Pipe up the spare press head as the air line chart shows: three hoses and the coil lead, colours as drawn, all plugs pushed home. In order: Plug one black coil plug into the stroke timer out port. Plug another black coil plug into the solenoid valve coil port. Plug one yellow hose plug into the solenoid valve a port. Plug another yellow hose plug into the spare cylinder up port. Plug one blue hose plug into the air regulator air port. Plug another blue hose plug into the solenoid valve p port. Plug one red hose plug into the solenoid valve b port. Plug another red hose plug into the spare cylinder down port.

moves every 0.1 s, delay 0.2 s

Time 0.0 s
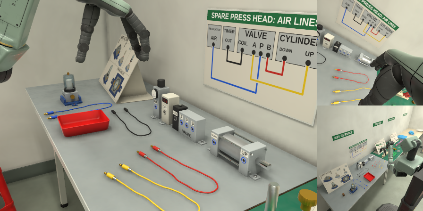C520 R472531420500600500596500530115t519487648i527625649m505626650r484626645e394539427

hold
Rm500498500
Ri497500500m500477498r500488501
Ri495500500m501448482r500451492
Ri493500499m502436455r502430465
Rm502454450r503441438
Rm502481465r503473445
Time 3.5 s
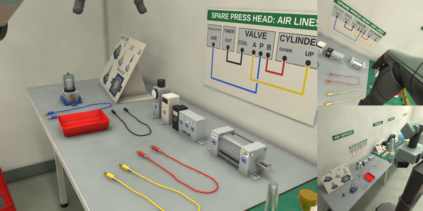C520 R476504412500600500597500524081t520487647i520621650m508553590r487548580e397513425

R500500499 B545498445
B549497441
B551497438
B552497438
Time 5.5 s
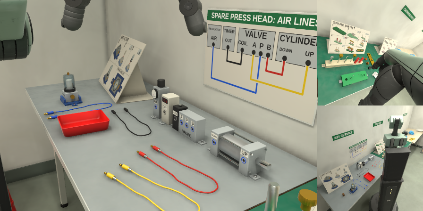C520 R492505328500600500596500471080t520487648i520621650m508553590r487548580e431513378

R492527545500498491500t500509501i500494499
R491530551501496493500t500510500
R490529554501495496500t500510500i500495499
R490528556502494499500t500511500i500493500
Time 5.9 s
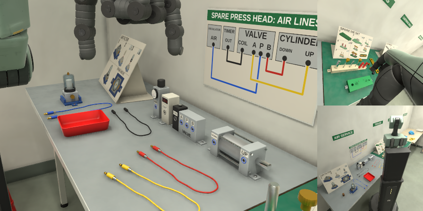C520 R490515346512599499596488474065t520497649i520610651m508553590r487548580e425529389

R490527557503493500500t500509499i500491496
R489527557503493501500t500510493i500490490
R489527557502493502500t501511485i501490485
R489526557502492503500t502510484i502491485
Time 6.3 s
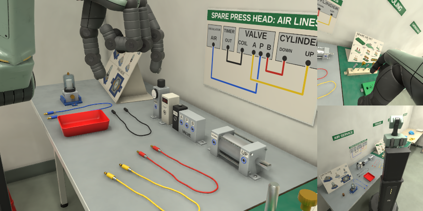C520 R485527370515599501597486482047t520510648i520600648m508553590r487548580e416543407

R489525557503492504500t501506488i502491490
R489525557503492504500t501506494i502491496
R489525557502492504500t500507497i501491499
R490525557502492504500t500509498i500495500
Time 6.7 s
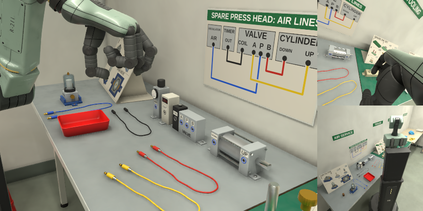C520 R481539396510599505599490493028t522522631i522587631m508553590r487548580e408552425

R489525557502493504500t500507499i500495500
R489524557501493504500t501506500i501496500
R489524557501492504500t501498500i501498499
R489524557502492504500t501504498i501492497m500500498r500500498
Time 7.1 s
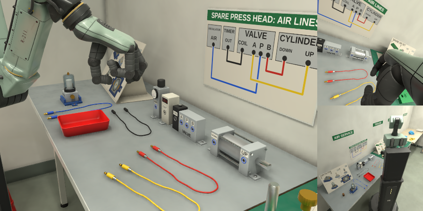C520 R476550421503600507600496504015t522532629i523579631m508553590r487548580e396557441

R490523555502492504500t500499500i500499500m500500501r500500501
R490522551501493503500t500503500m500500501r500500501
R491521549501494503500t500502500i500499500m500500501r500500501
R491520548501494503500t500509497i501491497m500500496r500500497
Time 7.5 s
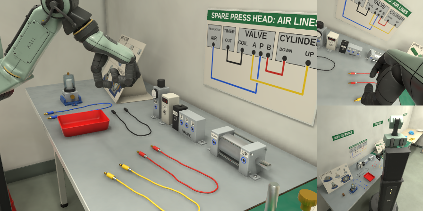C520 R471560446496600508599503516011t523533628i524575629m508552589r487548579e382558449

R491520547501494503500t500501500i500501500m500500499r500500499
R491521547501494503500m500500501r500500501
R492521548501494502500i499506502
R491521548501495502500r500500501
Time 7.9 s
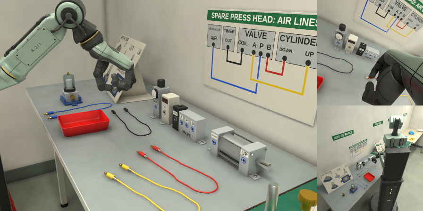C520 R466569467490599507597508524005t523538627i524572629m508552588r487548578e372557448

R491521548502495502500
R491522549502495502500
R491523551501495502500
R491524553501495501500
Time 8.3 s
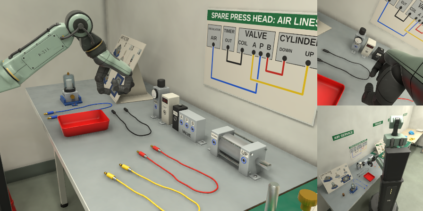C520 R462579488486599506594511532009t523536628i524576630m508552590r487548580e370556444

R491525554502496500500
R490526553502497499500
R490526549503499497500
R491525542504502494500
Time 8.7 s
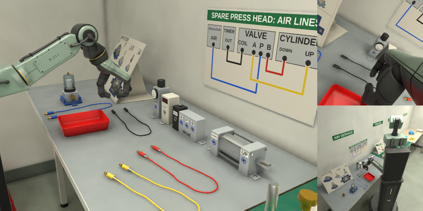C520 R458589511484599505591512538009t523536628i524576630m508552590r487548580e376557442

R493523534504503492500
R495521524503502493500
R496516516503502496500
R499508508
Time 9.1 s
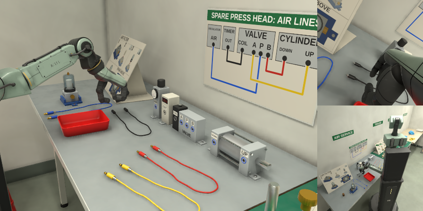C520 R455600528493599508593503537009t523536628i524576630m508552590r487548580e379557442

hold
hold
R500500499
hold
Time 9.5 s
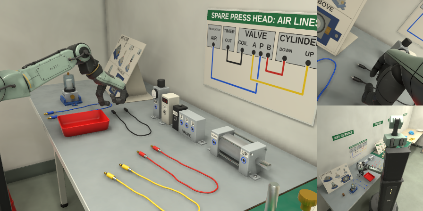C520 R454603531496599510593500536009t523536628i524576630m508552590r487548580e379557441

R500500501
R500501509
R500503518499499500500
R500510517
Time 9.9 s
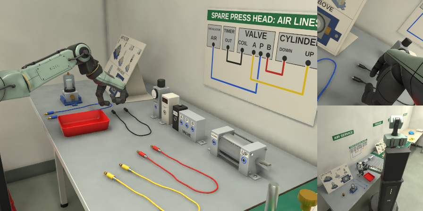C520 R454603532496599511593500536009t523536628i524576630m508552590r487548580e379557441

R499518510
R500521504
R500519501501500499500t500501500i500499500
R500514500t499504500i500496500
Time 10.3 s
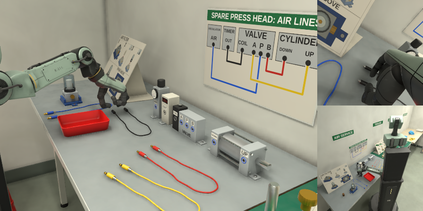C520 R454609538496599509593501536009t523536628i524576630m508552590r487548580e383557445

R499508500t500505500i501495500
R500503500i501495500
R500502500i500495500
R500502500i500495500
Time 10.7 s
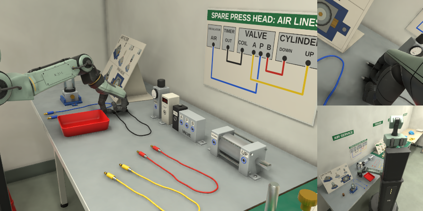C520 R454614538496599510593500536003t522540628i524572630m508552590r487548580e382557445

R500502500t500502500i501495500
Rt500503500i500499500
R500502499t501504498i501496498m500500499r500500499
Rt501511494i502489493m500500496r500500497
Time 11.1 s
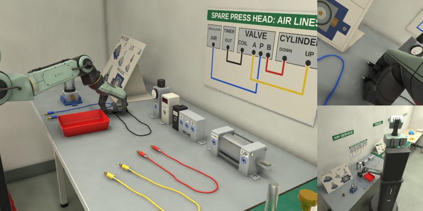C520 R454615538497599510593500536000t522541629i525567631m508552590r487548580e382557445

R500502500t502518490i503483489r500500496
R500502500i504483489m500500496
Rt502518491i503482489m500500496r500500496
Rm500500496
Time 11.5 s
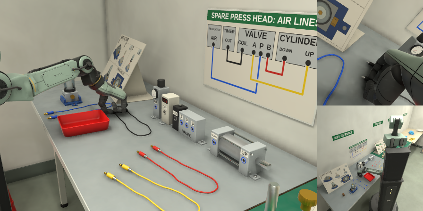C520 R454615538496599510593500536000t523543627i526567630m508552586r487548577e382557445

Rm500500496r500500497
R500500500m500500496r500501497
R500492499500501501500
R502481497500503501500m500500497r500501497
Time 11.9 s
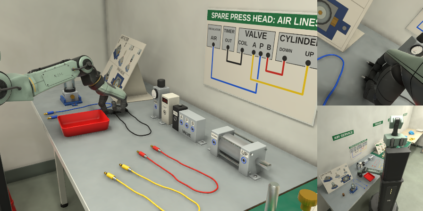C520 R454615538497599510593500536000t523543627i526567630m508553581r487548573e382557445

R509478490502512502500
R517482481504524504500m500501497r500501497
R522487474506531505500
R524490472507534505500
